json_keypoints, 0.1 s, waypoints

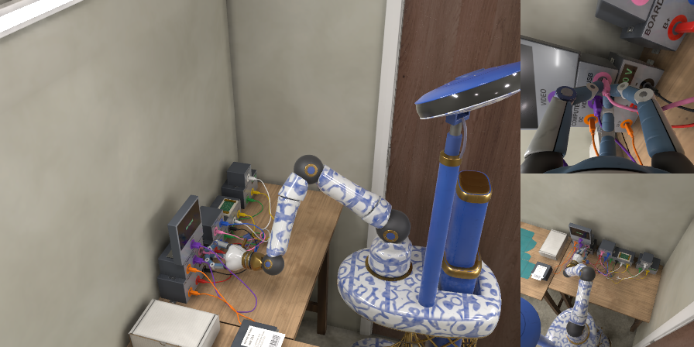R 670 109 956, 95 -24 -18, -11 25 -96, 5, tips 0 -14 146, 6 6 144, -7 6 144. Base. Camera 140 1453 2189, 20 -82 -54, -98 -21 -4
{"arm": {"points": [555.3, 138.6, 977.5, 671.1, 106.2, 968.1, 668.3, 112.5, 944.2], "thumb": [0.0, -13.7, 146.2], "index": [6.0, 5.7, 143.7], "middle": [-6.6, 6.4, 144.1]}, "base": [0.0, 0.0, 0.000]}

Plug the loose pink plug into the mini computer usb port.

{"arm": {"points": [554.7, 137.9, 977.3, 670.5, 106.7, 966.0, 668.0, 112.0, 945.9], "thumb": [0.0, 2.3, 138.2], "index": [-7.1, -4.2, 134.7], "middle": [7.3, -4.6, 134.1]}, "base": [0.1, 0.0, 0.000]}
